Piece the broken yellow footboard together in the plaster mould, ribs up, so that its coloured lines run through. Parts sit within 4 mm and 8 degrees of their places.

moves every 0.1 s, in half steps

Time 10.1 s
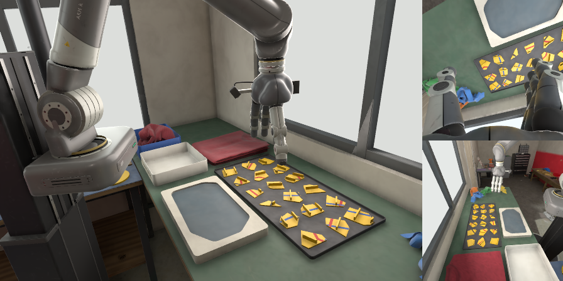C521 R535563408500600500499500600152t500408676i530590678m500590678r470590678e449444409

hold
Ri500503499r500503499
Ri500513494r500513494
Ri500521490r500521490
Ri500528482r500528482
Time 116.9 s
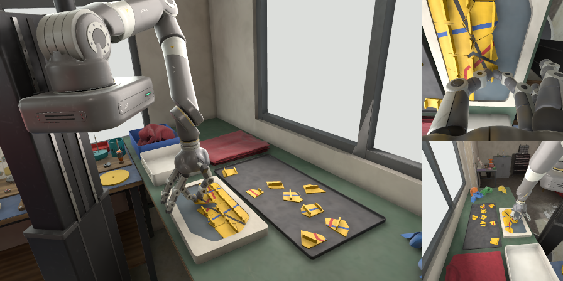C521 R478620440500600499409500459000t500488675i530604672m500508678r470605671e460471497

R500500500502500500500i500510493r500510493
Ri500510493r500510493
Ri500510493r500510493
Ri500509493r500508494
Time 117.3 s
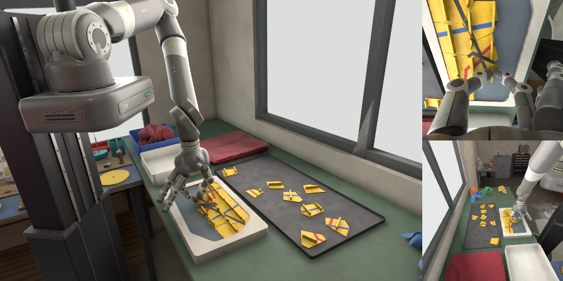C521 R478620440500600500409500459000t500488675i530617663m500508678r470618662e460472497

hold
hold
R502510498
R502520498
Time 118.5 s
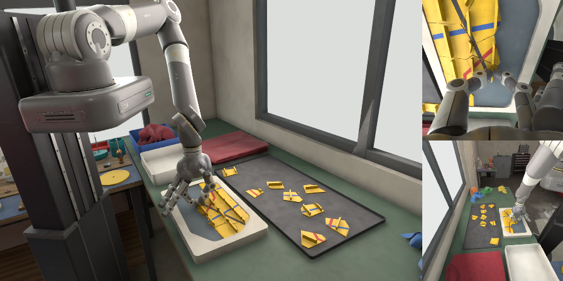C521 R479625440500600500409500459000t500488675i530623659m500509678r470618662e462477497

Rt500501500i500499500m500499500r500501500
R500498500t500498500i500499500m500501500
R500496500t500497500i500499501m500502500r500501499
R500496498t500496499m500503499r500500501
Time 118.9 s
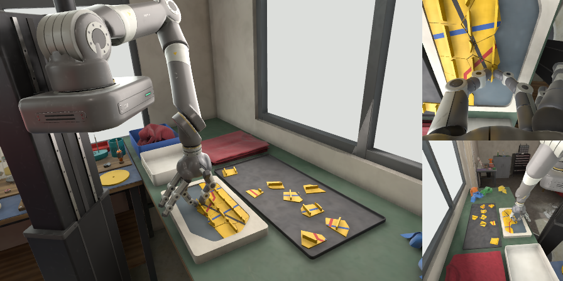C521 R479624440500600500409500459003t500485676i530622659m500511678r470618662e462476497

R500496498t500492500i500501500m500509500r500501500
R500486500t500492500i500501499m500510500r500504497
R502474500i500501499m500508500r500505496
R520460497500502500500t500497500i500501499r500505495
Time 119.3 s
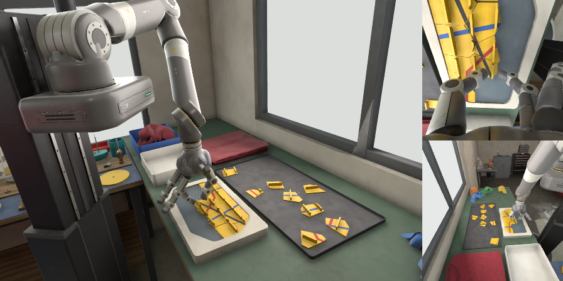C521 R480620440500600500409500459019t500478676i530621660m500520678r470622659e462473496

R544452494500504500500i500504496m500501500r500503497
R575468488500506500500r500503497e542460468
R601488485500506500500e560482463
R611498484498508500500i500504496e568492458
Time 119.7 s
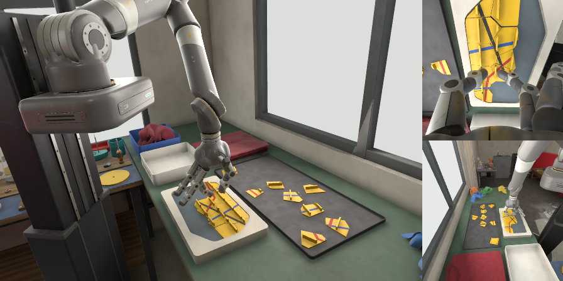C521 R498614437500600500407500463020t500477675i530622660m500521678r470622660e471464489

R613500486500510500500r500505496e566498459
R613500484500510500500e558506461
R611500484500510500500r500503497e552512463
R611498484500510500500e546520470
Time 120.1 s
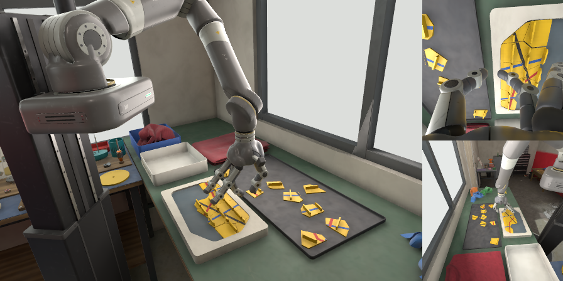C521 R520614434500600500405500470020t500477675i530622660m500521678r470625657e484465480

R611498486500510500500
R611500484500510498500
R613502484500510498500
R611502484500510498500
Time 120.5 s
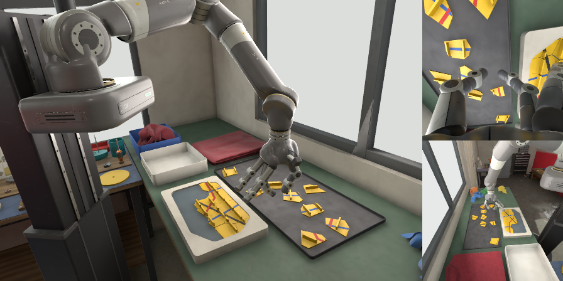C521 R546614431499600500403499477020t500477675i530622660m500521678r470625656e495472473

R607506486500508498500e538544468
R590518489500508498500e534550470
R564530491500506498500e531550472
R534526494502504498500
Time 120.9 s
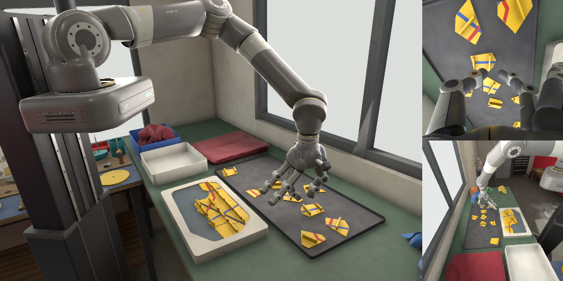C521 R566619428499600499401499483020t500477675i530622660m500521678r470625656e503483466

R512516499
hold
hold
hold
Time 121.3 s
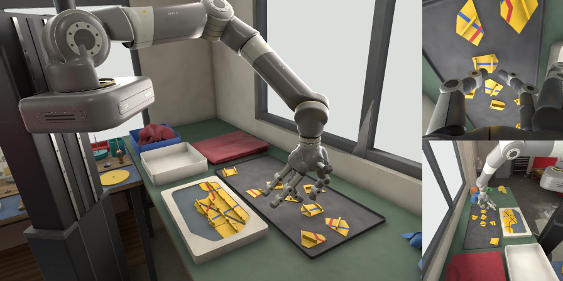C521 R567620428500600500401500484020t500477675i530622660m500521678r470625656e504484464

hold
hold
R500520500t500504500i500503497m500495500
R500540500
R498540498m500495500
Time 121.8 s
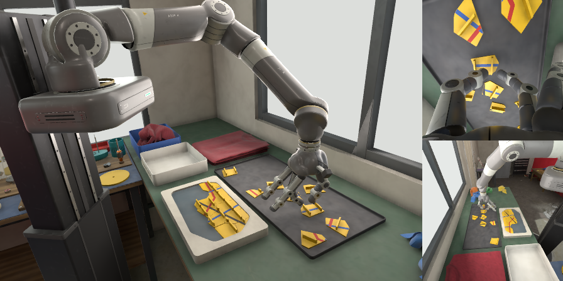C521 R567625428500600500401500484015t500480675i530621660m500518678r470625656e505488464

R500530500t500504500m500495500
R500520500t500504500m500495500
R500512498t500504500m500495500
Rt500504500m500495500
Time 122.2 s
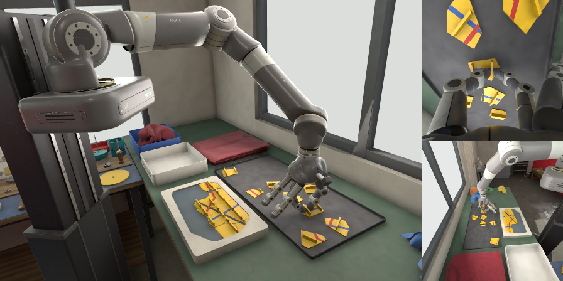C521 R567629428500600500401500484005t500484675i530621661m500512678r470625656e505491463

R498502500t500504501m500495500
Rm500495500
Rt500502499m500496498r500499501
Rt500508496i500501499m500486493r500494505
